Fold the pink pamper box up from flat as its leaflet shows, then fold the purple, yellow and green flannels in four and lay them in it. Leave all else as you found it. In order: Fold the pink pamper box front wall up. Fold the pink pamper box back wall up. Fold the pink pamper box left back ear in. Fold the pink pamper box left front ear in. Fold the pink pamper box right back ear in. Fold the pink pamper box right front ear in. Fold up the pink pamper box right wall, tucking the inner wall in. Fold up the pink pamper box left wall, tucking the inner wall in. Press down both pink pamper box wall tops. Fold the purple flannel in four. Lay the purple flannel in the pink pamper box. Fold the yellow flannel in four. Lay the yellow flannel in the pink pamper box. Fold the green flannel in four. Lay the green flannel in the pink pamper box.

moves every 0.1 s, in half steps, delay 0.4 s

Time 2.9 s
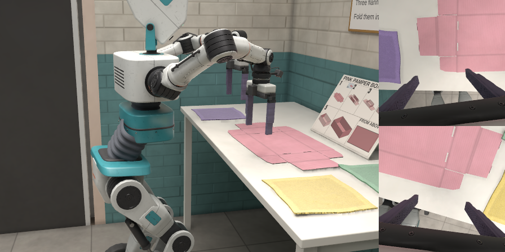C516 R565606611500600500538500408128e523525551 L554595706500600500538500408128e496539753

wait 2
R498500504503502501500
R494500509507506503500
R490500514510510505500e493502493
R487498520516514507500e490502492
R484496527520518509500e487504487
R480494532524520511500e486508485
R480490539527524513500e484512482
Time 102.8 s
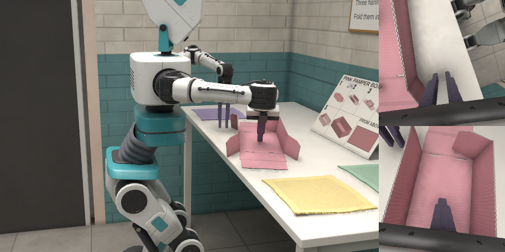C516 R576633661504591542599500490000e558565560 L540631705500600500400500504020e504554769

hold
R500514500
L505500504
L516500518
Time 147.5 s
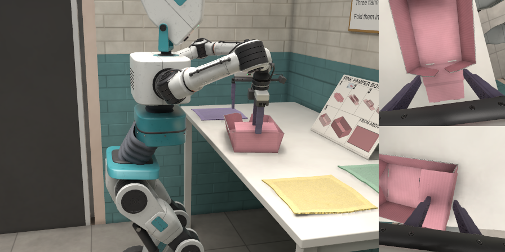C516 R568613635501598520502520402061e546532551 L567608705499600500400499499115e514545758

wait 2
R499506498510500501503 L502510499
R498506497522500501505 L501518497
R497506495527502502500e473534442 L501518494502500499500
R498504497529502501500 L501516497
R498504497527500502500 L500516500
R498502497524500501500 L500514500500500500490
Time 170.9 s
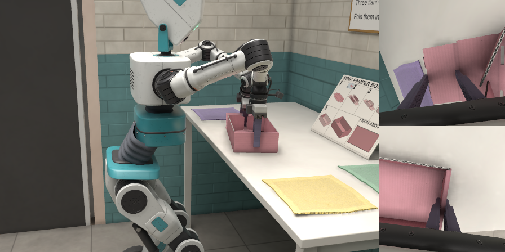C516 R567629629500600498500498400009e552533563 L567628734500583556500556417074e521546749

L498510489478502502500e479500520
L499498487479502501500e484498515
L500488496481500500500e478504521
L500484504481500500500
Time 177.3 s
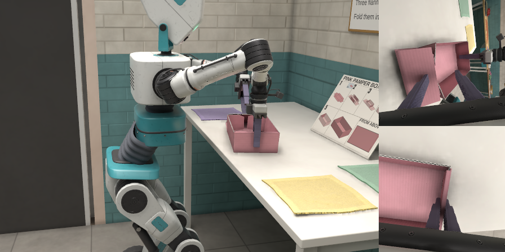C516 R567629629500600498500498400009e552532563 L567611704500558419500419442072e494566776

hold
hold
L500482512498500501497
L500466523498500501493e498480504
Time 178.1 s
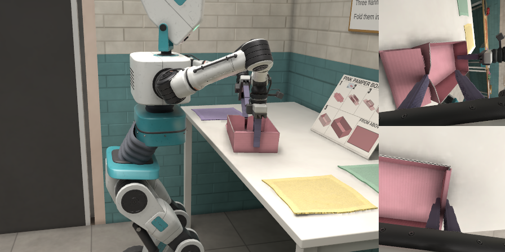C516 R567629629500600498500498400009e552532563 L566609700500557418500418443072e495566775

L503480576507500500500
L503484576507500500489
L503498572
L502512567504502500488e503492498
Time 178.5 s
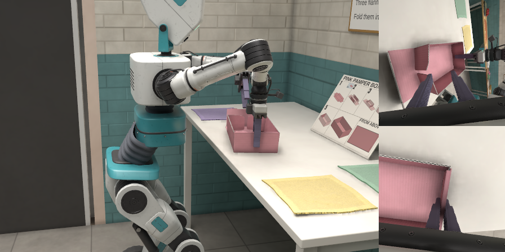C516 R567629629500600498500498400009e552533563 L567602710500559419500419441040e493562776

L501518566507502500500
L501516566507500500489
L501518566507500500500
L503520562507500500500
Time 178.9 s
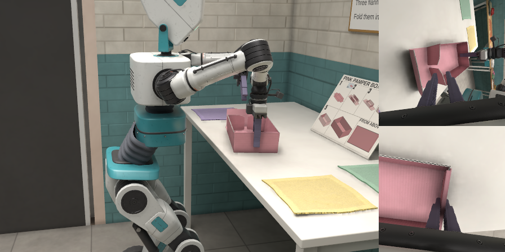C516 R567629629500600498500498400009e552533563 L567600726500562422500422438013e492561776

L502532541507500500500
L500546523507500500500
L501552516507500500500
L501548516507500500500
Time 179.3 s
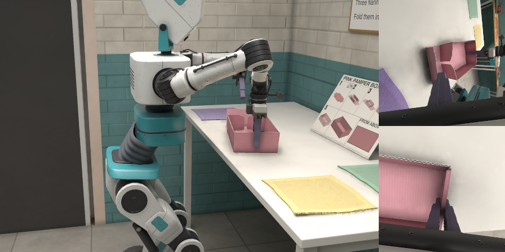C516 R567629629500600498500498400009e552532563 L567604742499566425500425434000e494561775

L501528509
L501510502
hold
hold
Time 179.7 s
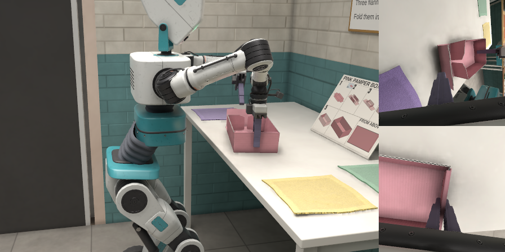C516 R567629629500600498500498400009e552532563 L567613746499570428500428430000e495563775

L501494487503500501540
L501488476504500500540
Re504496514 L501486471504500500540e489484505
L500486469503500501540
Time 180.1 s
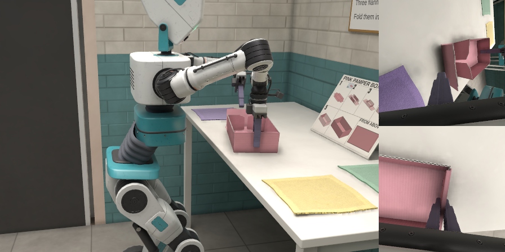C516 R567629629500600498500498400009e552532563 L567615747499571429500429429000e495564775

L500486469503500501540
L500488469503500501540
L501486471502500499540
L501490471502500499540
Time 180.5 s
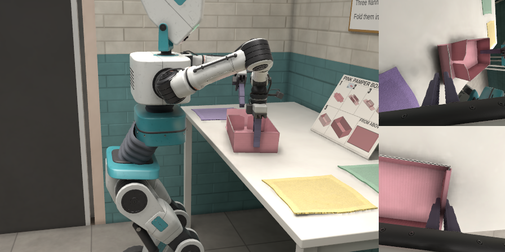C516 R567629629500600498500498400009e552532563 L567613742499573431500431427023e493562776

L500508469504500500522
L500526467507500500500
L499534465506500501500
L499534465506500501500
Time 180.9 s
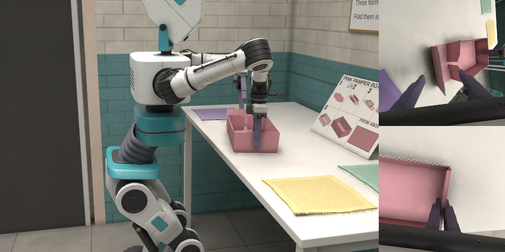C516 R567629629500600498500498400009e552532563 L567610735499574433500433426103e492560776

L499534465506500499500e502500499
L499534465506500499500
L500532467507500500500
L502530466507500500500
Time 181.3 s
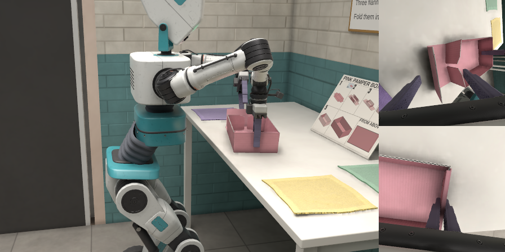C516 R567629629500600498500498400009e552532563 L567615727499577436500436423115e492561776

L501522471
L499514479
L501510483502500499500
L501508483503500501500
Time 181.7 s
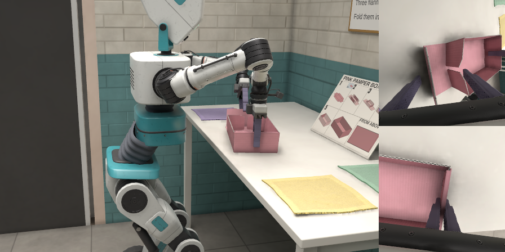C516 R567629629500600498500498400009e552532563 L567622719499581441500441419115e494562776

L500504488
hold
hold
hold
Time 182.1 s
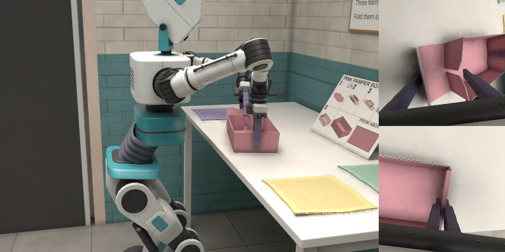C516 R567629629500600498500498400009e552532563 L567626715499582442500442418115e495562775

L500494500
L502488499
L502480499497500499500
L501476497493500500500
L501472494490500499500
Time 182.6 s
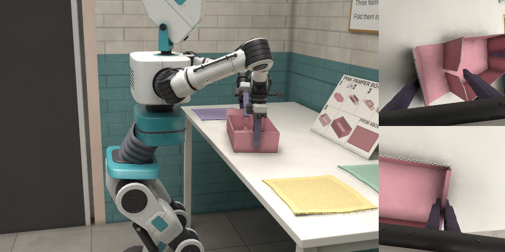C516 R567629629500600498500498400009e552532563 L566626714499582443500443418115e496562775

L500470493488500500500
Re504500514 L501468490488500500500e497492502
L501470490488500500500
L500480493
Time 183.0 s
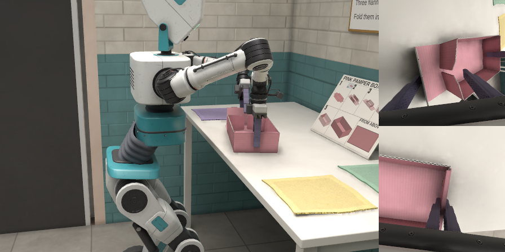C516 R567629629500600498500498400009e552532563 L567621713499580440500440420115e495562775

hold
L502502499498500501500
L502502499
hold
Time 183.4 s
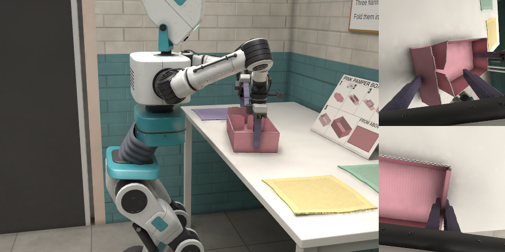C516 R567629629500600498500498400009e552532563 L567614711500575434500434425115e494561775

hold
L501510516509500499470
L501520532519500500460
L501528539526500500460
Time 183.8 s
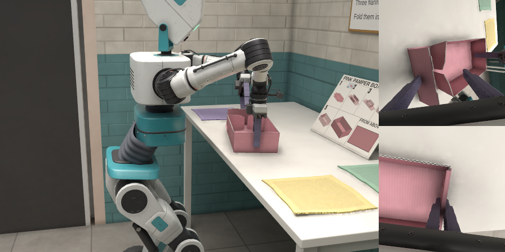C516 R567629629500600498500498400009e552532563 L567614711499575433500433425115e495561775

L501532539531500500460
L501534539532500499460
L500538538532500499460
L501542532531500500478
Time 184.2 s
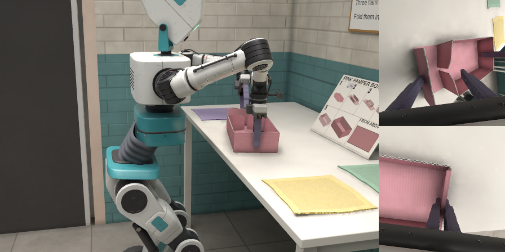C516 R567629629500600498500498400009e552532563 L567617716499581441500441419092e494560775

L502542525526500500492e515488490
L500532512523500500500
L501520497519500500500
L500510496512500500500
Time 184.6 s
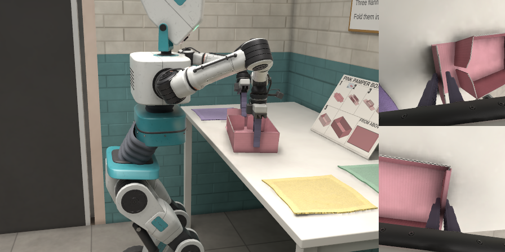C516 R567629629500600498500498400009e552532563 L567626725500593464500464407020e496557774

L502504499
hold
hold
L500500500498500501497
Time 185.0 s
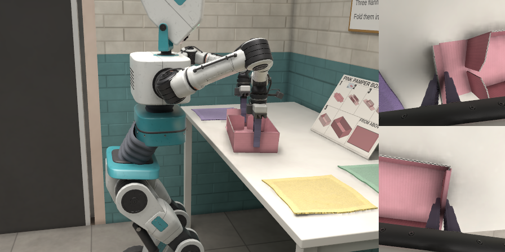C516 R567629629500600498500498400009e552532563 L566631726500598478500478402014e499555772

hold
L500500500500500500497
L500500500500500500497
L500500500500500500497
hold
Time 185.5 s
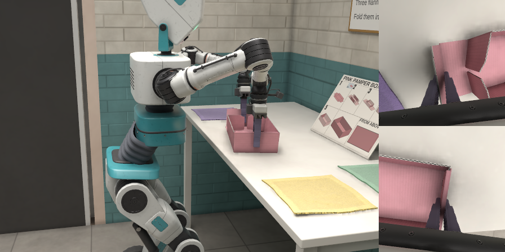C516 R567629629500600498500498400009e552532563 L567631726500597478500478403014e499555772

hold
hold
L502502503500500500497
hold
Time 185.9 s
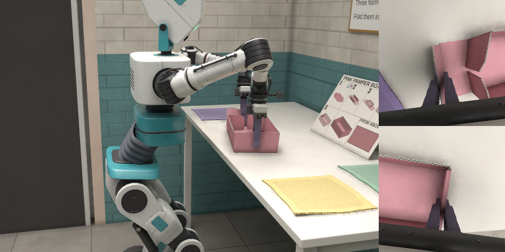C516 R567629629500600498500498400009e552532563 L566631726500597478500478403011e499555772

L501502506
hold
hold
L500496504509500499500
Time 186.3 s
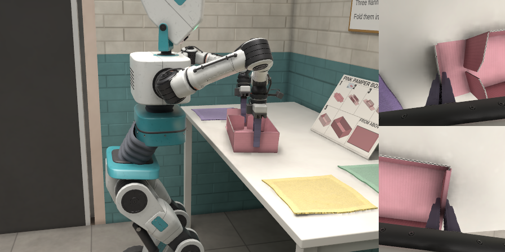C516 R567629630500600498500498400009e552532563 L566631725500597477500477403002e499555772

L502488503514500500500
L503480501516500499500
L500478500516500499500
L501474497516500499500
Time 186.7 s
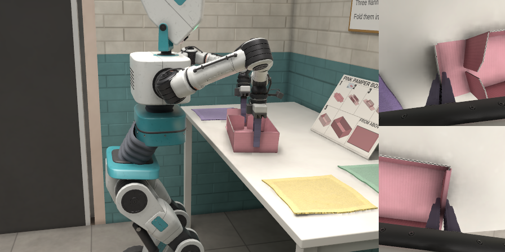C516 R567629630500600498500498400009e552532563 L566631725500597477500477403002e499555772

L500470493516500499500
L500466488516500499500
L501464483514500500500
L501462476513502499500
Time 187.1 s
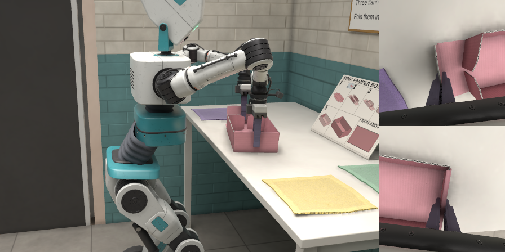C516 R567629630500600498500498400009e552532563 L567627724500599487500487401002e502552770

L501464471512502500500
L501476478e513476480
Le501488494
hold
